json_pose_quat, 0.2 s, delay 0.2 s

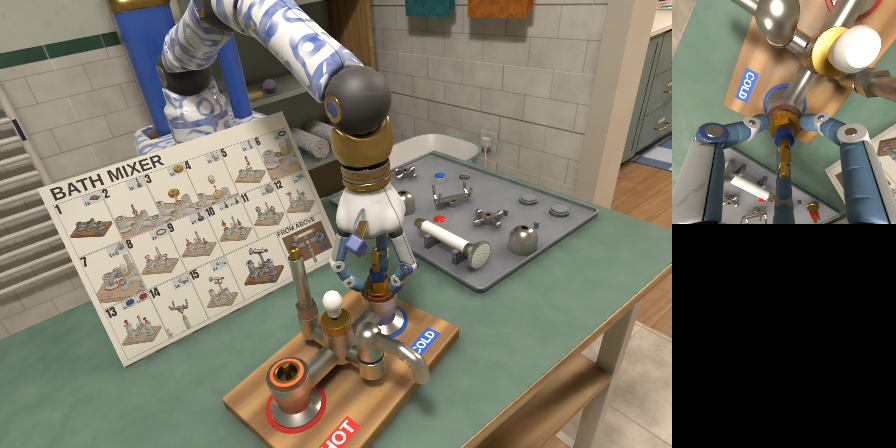R 680 15 109, 1 0 -100, -98 -20 -1, 41, tips 0 -28 146, 24 15 146, -25 14 147. Base. Camera 1071 -267 498, -74 43 -52, 57 81 -13
{"arm": {"position": [0.680, 0.015, 0.109], "rotation": [0.005, -0.774, 0.634, -0.004], "gripper": 0.041, "thumb": [0.000, -0.028, 0.146], "index": [0.024, 0.015, 0.146], "middle": [-0.025, 0.014, 0.147]}, "base": [0.000, 0.000, 0.000]}

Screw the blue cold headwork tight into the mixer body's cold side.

{"arm": {"position": [0.680, 0.015, 0.110], "rotation": [0.002, -0.916, 0.401, -0.002], "thumb": [0.000, -0.029, 0.147], "index": [0.025, 0.015, 0.147], "middle": [-0.024, 0.014, 0.147]}}
